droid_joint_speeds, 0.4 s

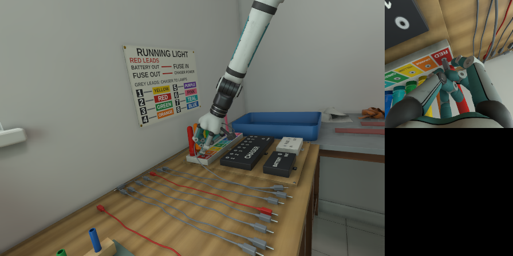R joints 10 42 104 63 15 -85, 694 -52 67, 47 14 -87, 83 25 49, 18, tips 0 29 99, 20 -6 147, 6 -9 116, -5 -10 116, -19 -6 147. Torso joints 659. Base. Camera 308 489 319, 59 -77 -24, -80 -58 -13

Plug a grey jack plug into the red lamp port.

[-0.04, -0.02, -0.11, -0.99, 0.09, 1.06, 0.88, 0.000, 0.000, 0.000, -0.002, -0.001, -0.003, 0.000, 0.000, 0.000, 0.000, 0.000, 0.000, 0.000, 0.000, 0.000, 0.000, 0.000, 0.000, 0.000]
